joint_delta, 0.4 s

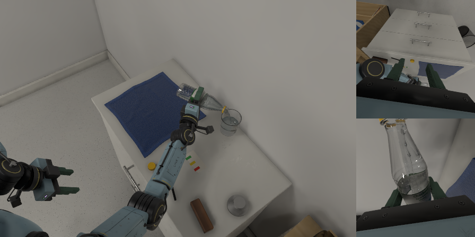R joints 35 13 5 52 -40 2 -43, 718 -416 117, 98 -18 0, -1 -2 -100, 59. L joints 89 12 -101 137 48 -75 80, 264 -71 173, 34 -44 -83, 79 61 0, 55. Torso joints 338. Camera 10 -444 1006, 54 9 -83, 18 -98 1

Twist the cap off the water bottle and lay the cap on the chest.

R498505491510512492514496 L500499500501500499501500
